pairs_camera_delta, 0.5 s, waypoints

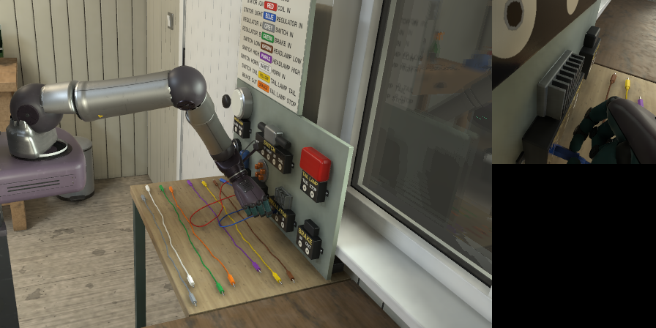R 57 154 1427, 33 79 52, 41 37 -83, 1, tips 15 34 107, 20 55 109, 6 45 63, -10 43 56, -23 42 51. Base. Camera 742, 7 -92 -39

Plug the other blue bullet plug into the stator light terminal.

position x=-2 y=+0 z=+0 rotation rx=+0.0 ry=-0.1 rz=+0.1 grip=+8 thumb thumb_x=+2 thumb_y=-4 thumb_z=-1 index index_x=-2 index_y=+9 index_z=-1 middle middle_x=+0 middle_y=-2 middle_z=+8 ring ring_x=+0 ring_y=-2 ring_z=+6 little little_x=+1 little_y=-2 little_z=+5 | base forward=+0 left=+0 turn_left=+0.0
